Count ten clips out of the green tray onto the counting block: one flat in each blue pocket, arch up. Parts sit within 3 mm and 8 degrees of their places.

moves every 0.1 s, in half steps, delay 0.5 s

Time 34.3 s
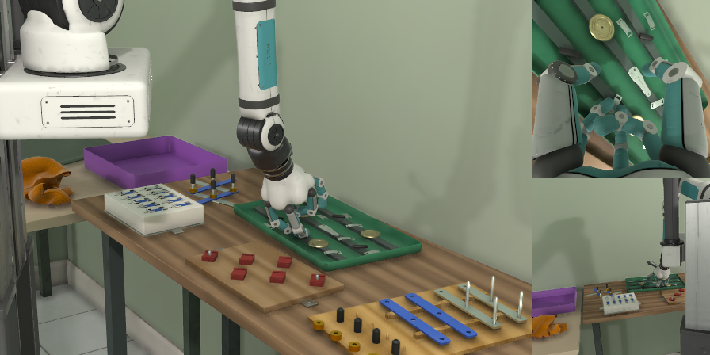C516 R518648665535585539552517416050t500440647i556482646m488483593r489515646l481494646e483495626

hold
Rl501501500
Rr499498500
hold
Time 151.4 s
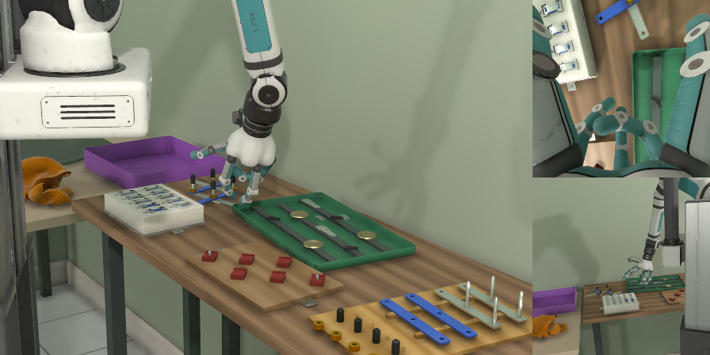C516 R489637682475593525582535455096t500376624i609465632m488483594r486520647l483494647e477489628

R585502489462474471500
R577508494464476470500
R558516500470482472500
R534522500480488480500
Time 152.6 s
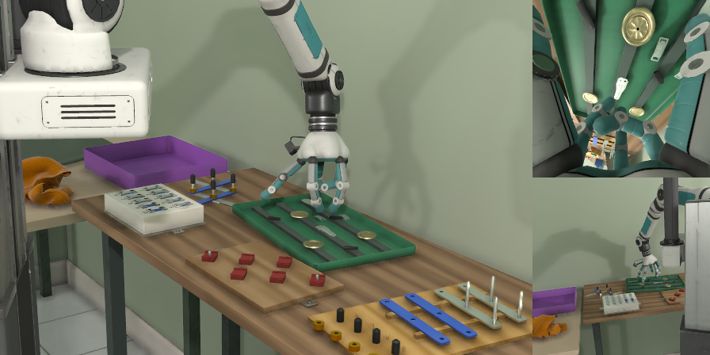C516 R528641675503596473598492480096t500376624i609465632m488483594r486520647l483494647e482511633

hold
R496500499
hold
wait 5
R496500488
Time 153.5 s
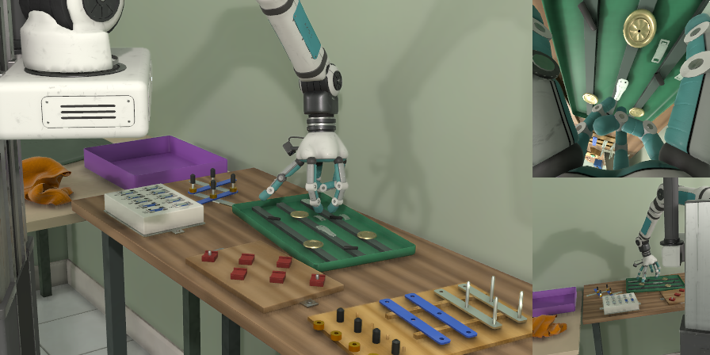C516 R528641675503596473598491480096t500376624i609465632m488483594r486520647l483494647e481510633

R494500476
R494504475
R495510479
R497518484
R499524491
R498528495
R497524497
R499514497
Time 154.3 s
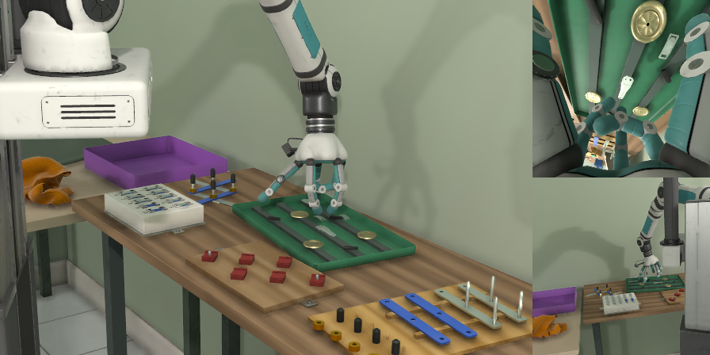C516 R527642671503596473598491481096t500376624i609465632m488483594r486520647l483494647e482508632

hold
hold
Ri499501501
hold
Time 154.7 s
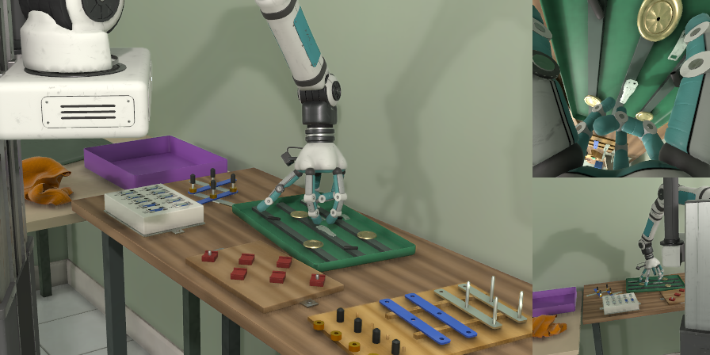C516 R527647670503596473598491480096t500376624i609465632m488483594r486520647l483494647e483512633

Ri498501501
hold
R499500491i498502501
R501500485i499501501
R507500481498496499500i500501500
R513502481498490499500i501500500
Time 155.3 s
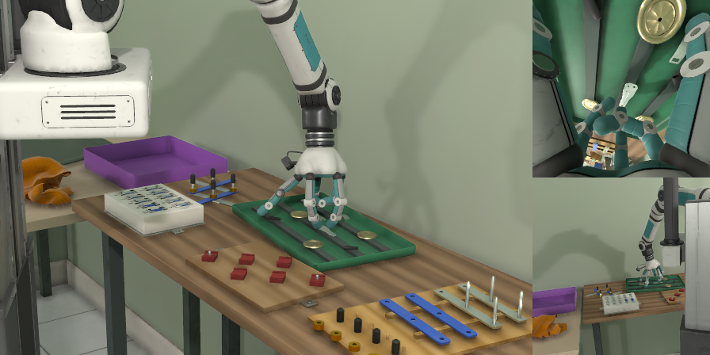C516 R527648670503596473598491481096t500376624i609465632m488483594r486520647l483494647e483512633

R520502482500482500500i500499501
R524502481500476500500i498499502
R526500482500474500500
R525500484500476500500i496500504
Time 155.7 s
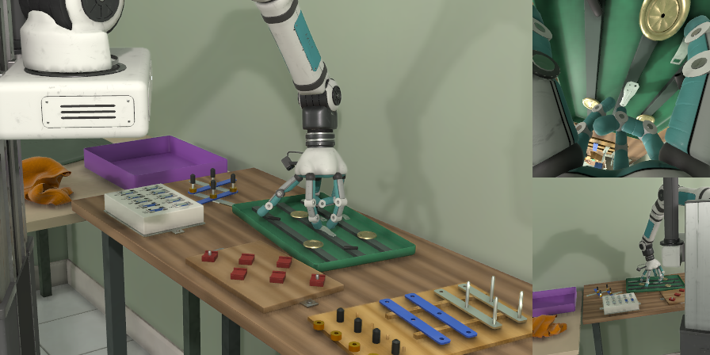C516 R527648668503596473598491480096t500376624i608466632m488483594r486520647l483494647e483511632

R525500484498476499500i495501504
R526500486499474497500i497501502
R526502488499474497500i503500497
R524502487498476499500i502501498
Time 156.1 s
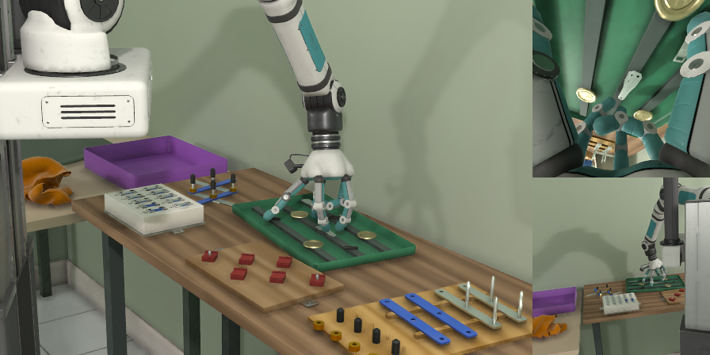C516 R531648665506596473599492492096t500376624i610464631m488483594r486520647l483494647e485511631

R523502489500476500500i500502500
R523500489500474500500
R522500491500474500500i497502502
R524500494498476499500i496500502
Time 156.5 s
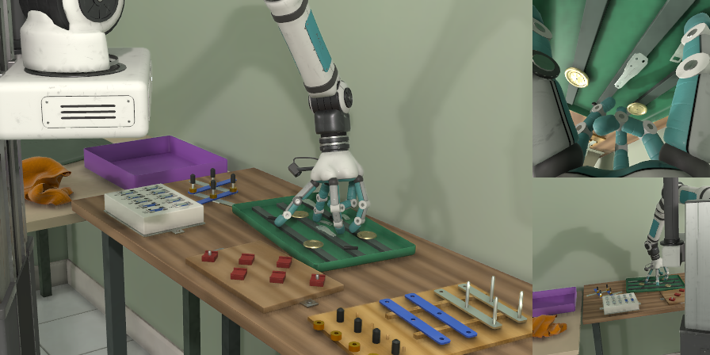C516 R538648662512596475599491513096t500376624i608464632m488483594r486520647l483494647e487510628

R523500496499476497500i496499502
R518500498501476498500i498497501
R510500497i501496499
R503500499500496500500i503496498
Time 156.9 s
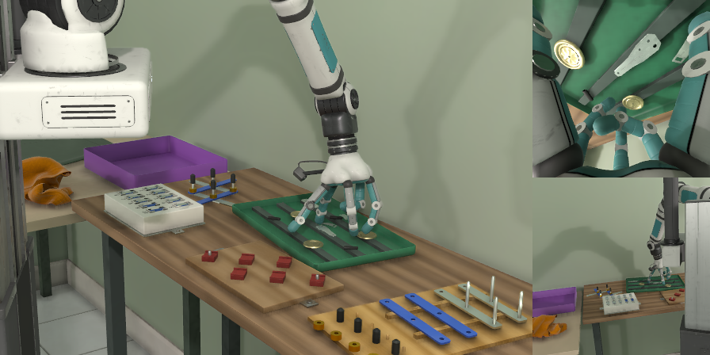C516 R543648660515596477595492529096t500376624i611465630m488483594r486520647l483494647e488509627

R498490499i503499499
R498480499i502502500
R496476500i501504500
R495478502i503501498
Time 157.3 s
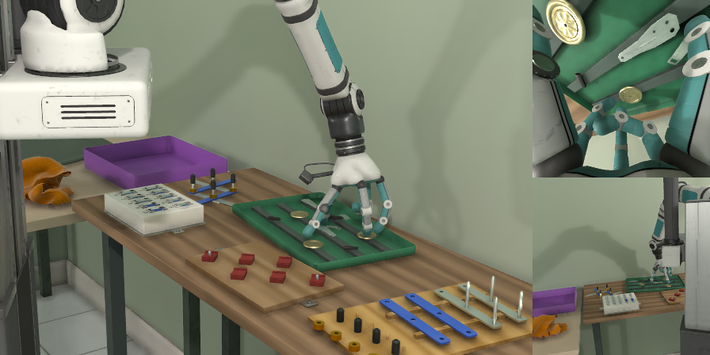C516 R548648660520596481588491547096t500376624i608464632m488483594r486520647l483494647e490509625

R490484511i502500498
R484490515i500499500
R486496516i499499500
R490498509
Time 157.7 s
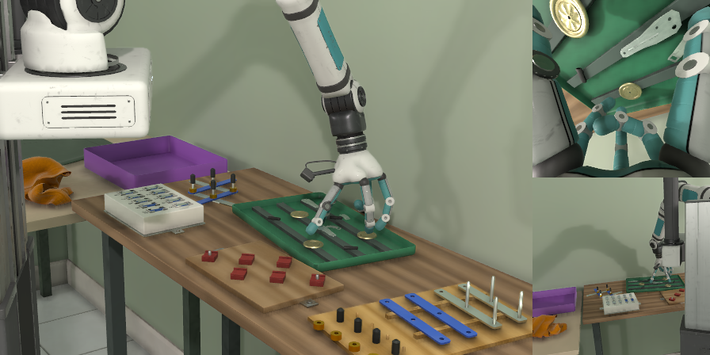C516 R548645660520596481588491547096t500376624i612463630m488483594r486520647l483494647e489507625

R495500502i500500499
Ri498501502
Ri497501503
Ri497501502
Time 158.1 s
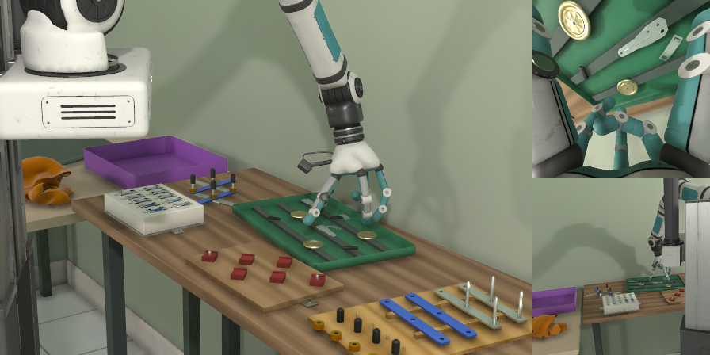C516 R546642663520596481588492547096t500376624i613464629m488483594r486520647l483494647e488505626

hold
hold
R489494507500484506500
R477490515500468513500
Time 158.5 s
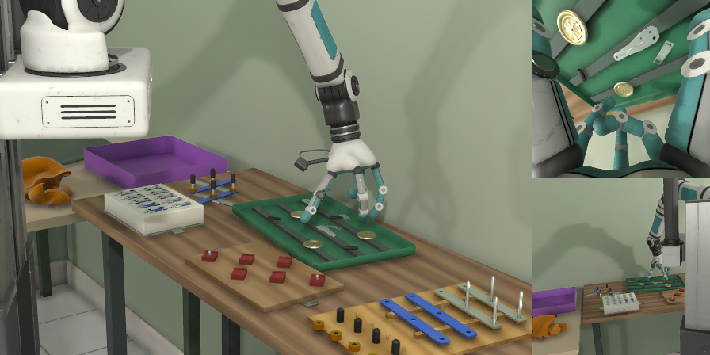C516 R545642664520596481588492547096t500376624i612464630m488483594r486520647l483494647e487505627

R468492522502454518500
R462500527502446522500
R462504529504440523500
R462508527507438522500
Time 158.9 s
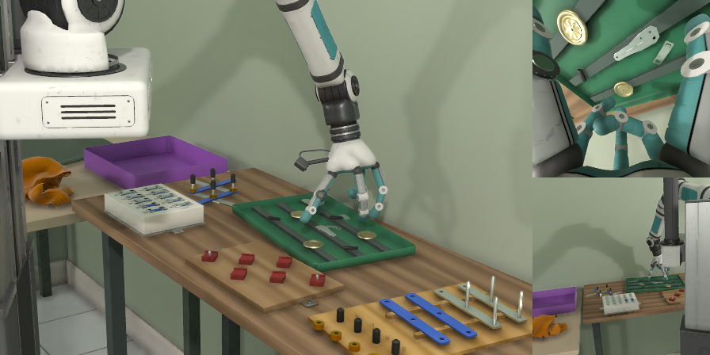C516 R545642664519596481586493551096t500376624i608465632m488483594r486520647l483494647e487505627

R464512527509438521500
R465516525510440519500
R473518522510450514500
R479518516508462512500
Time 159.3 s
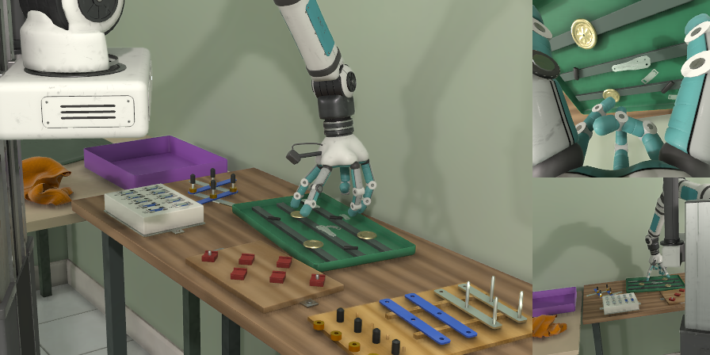C516 R537641670510599488561503579096t500376624i609465632m488483594r486520647l483494647e486503627

R488514508506478507500
R493512502503490503500
hold
R499502497
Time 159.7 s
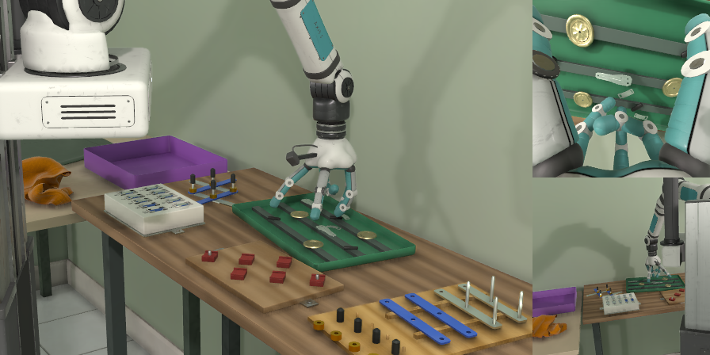C516 R530644676500600497523503597096t500376624i609465632m488483594r486520647l483494647e486505628

hold
hold
hold
hold
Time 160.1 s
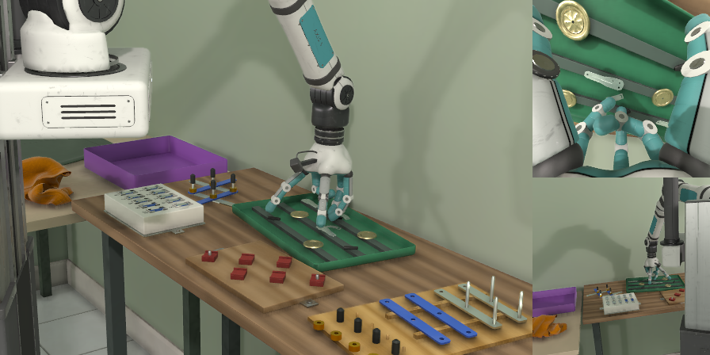C516 R528647678496600499512501599096t500376624i609465632m488483594r486520647l483494647e486507628

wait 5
R501510498t500499499
R503518497
R502520494t500499499
R501518496t500499499
R499512497
R499508497
hold
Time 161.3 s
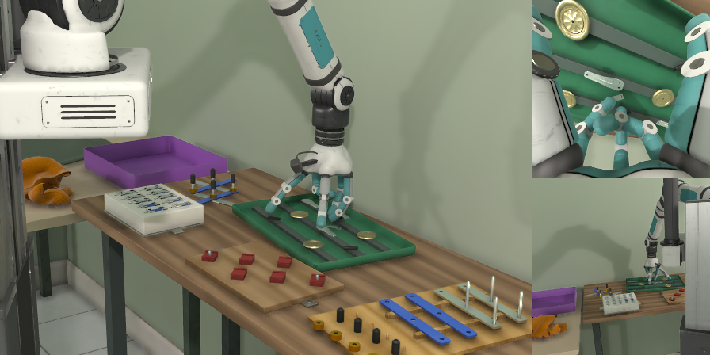C516 R529647678497600499512501599097t500376623i609465632m488483594r486520647l483494647e486508628

hold
Rr499501500
Rr498501500
R497500497500496500500
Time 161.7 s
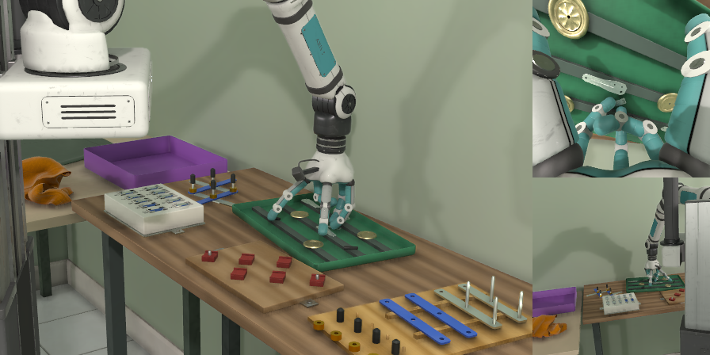C516 R530651677497600499512501599098t500374622i609465632m488483594r486520647l483494647e487511628

R496500494500480500500r498500500
R495502492500460500500
R495502490500452500500r501500500
R498500489500450500500l499500500
R500500489500450500500
R501500492500452500500
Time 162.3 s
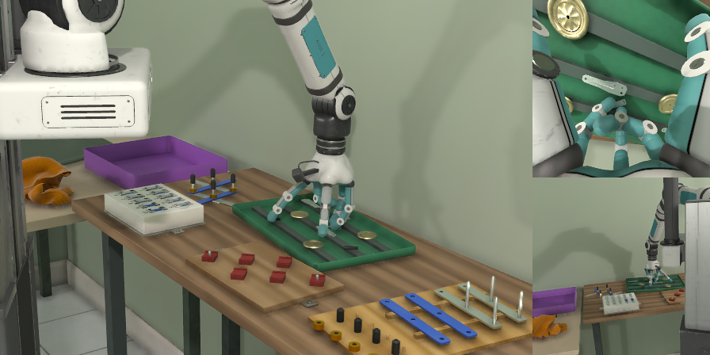C516 R529651677497600499509501600098t500374622i609465632m488483594r485520647l483494647e487511628

R500500494500470500500
hold
R498494499501506498500
R498486499501514498500
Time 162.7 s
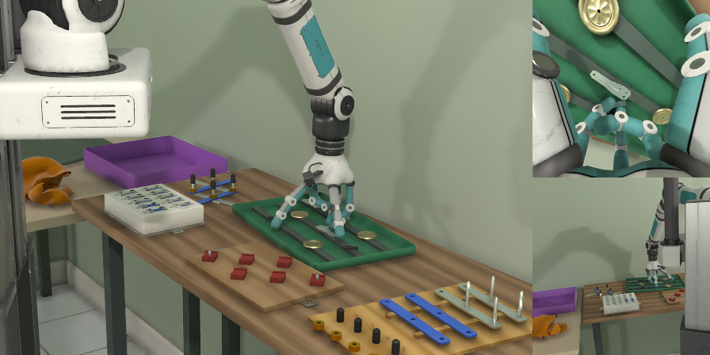C516 R529651676497600498479501598098t500374622i609465632m488483594r485520647l483495647e487510628

R496480500500522500500
R495480502499532502500
R496486505497550508500
R500490506495564513500
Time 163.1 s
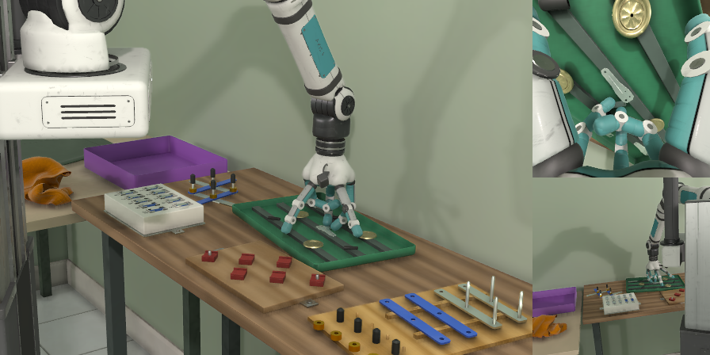C516 R529651675497600497458501591098t500374622i609465632m488483594r486520647l482494647e487510628

R502494507496572518500
R502496507496568518500
R501498503498542512500
R498500499499516504500
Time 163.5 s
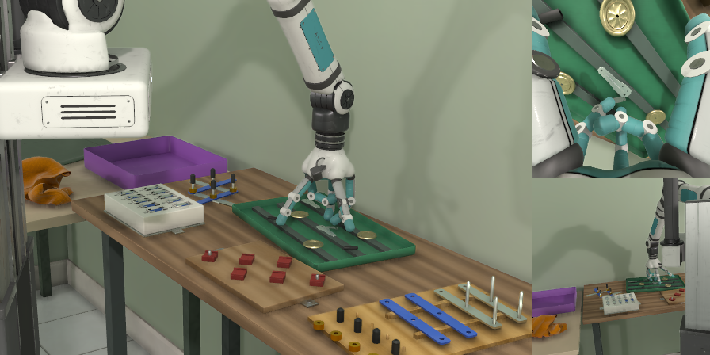C516 R529647675496600498476501597098t500374622i609465632m488483594r486520647l482494647e487507628

hold
hold
Rr501499500l499499500
hold
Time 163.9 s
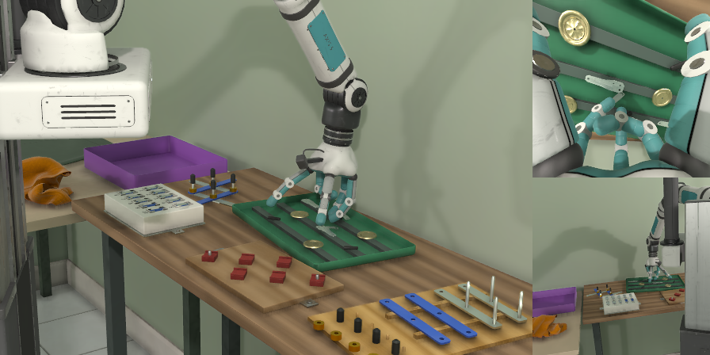C516 R529646677484599499525505597098t500374622i609465632m488483594r486520647l482494647e490512626

Rr501499500
R499500497r501499500l498500500
hold
hold
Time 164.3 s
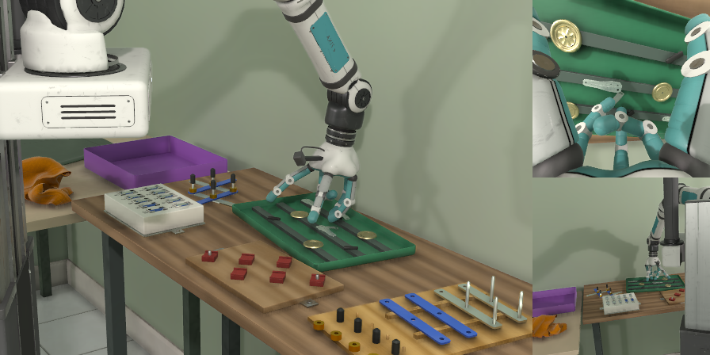C516 R529646677483599499527506596097t500374622i609465632m488483594r486519647l482494647e490512626

Rl499499500
Rl499499500
hold
Rl499500500
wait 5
R497510501502508501500
R497518503502514501500
R497520503500512500500
R497516501
R496514499500502500500
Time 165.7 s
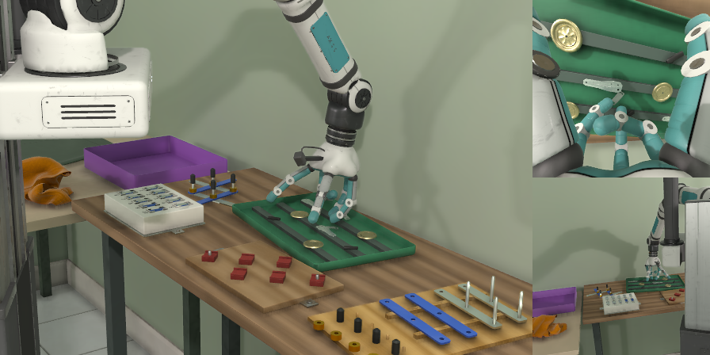C516 R529646677483599499527506596097t500374622i609465632m488483594r487518647l479493647e490512626

R499510497
hold
hold
Rr499499500
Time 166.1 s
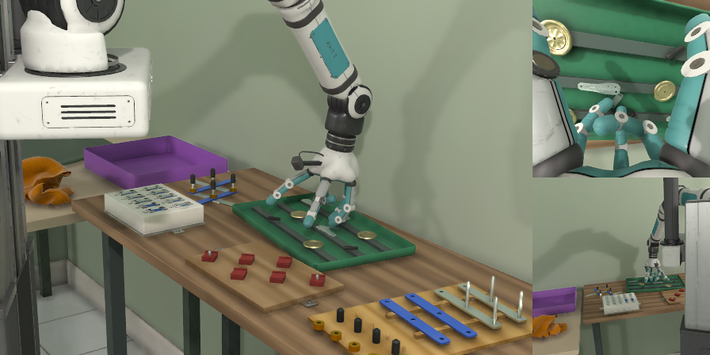C516 R529649678483598501534506594097t500374622i609465632m488483594r487518647l479493647e490514627

Rr498499501
Rr499498500l501501500
Rr499498500
Rr500498500
Rl501501500
Rr501499500l501501500
Rr501499500l501501500
Rr502499500l501500500
Rr502500500l502500500
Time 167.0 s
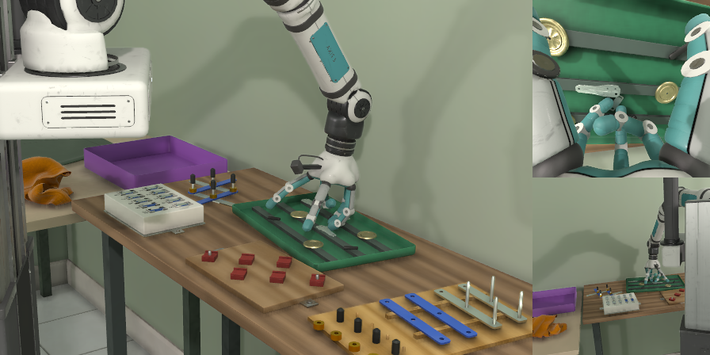C516 R529651678483598501535506594095t500374622i609465632m488483594r488516647l481494646e490516627

Rr503500500
Rr502499500
Rr500498500l502500500
R498500499r500498500
hold
Rr500498500l501501500
Rl501502500
Rr499498500l501503500
hold
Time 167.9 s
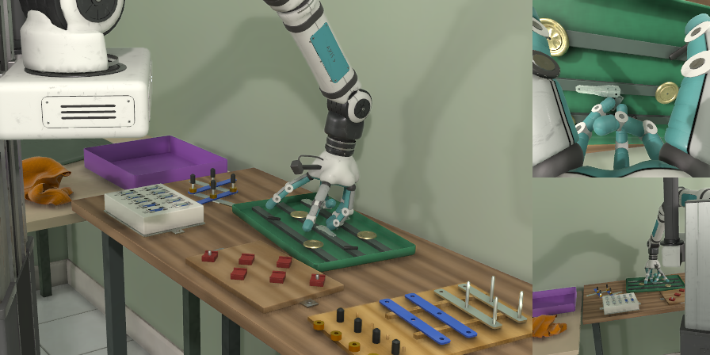C516 R528651678483598501535506594093t500374622i609465632m488483594r490515647l483494647e490516627

hold
Rl500502500
R500500500
R502498501
R501498498
Rr501499500
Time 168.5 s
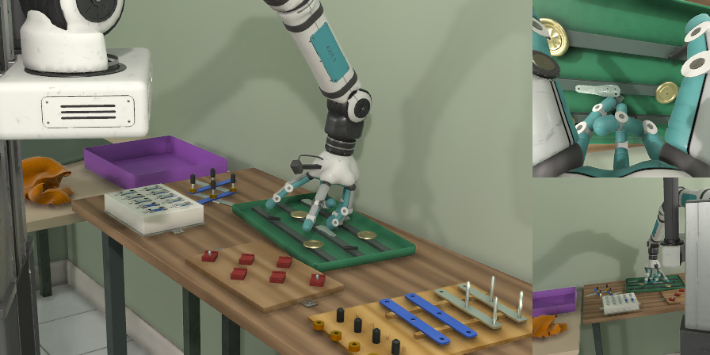C516 R528651678483598501535506594093t500374622i609465632m488483594r490514647l484494647e490516627

hold
Rr500498500
Rr499497500
R498498499
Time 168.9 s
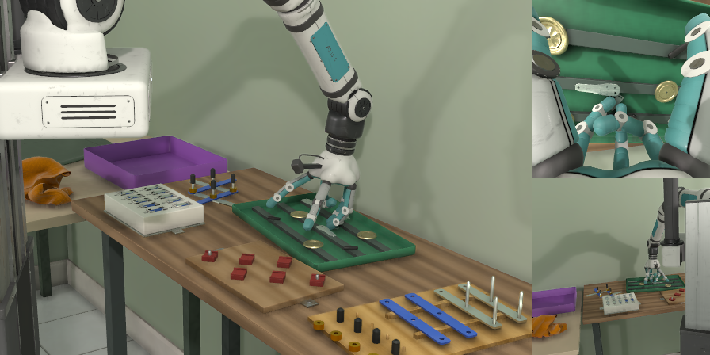C516 R529650678483598501535506594093t500374622i609465632m488483594r490514647l483494648e490516627

R500492500r500496499
R499486502
R500480500
R494476498502504501500
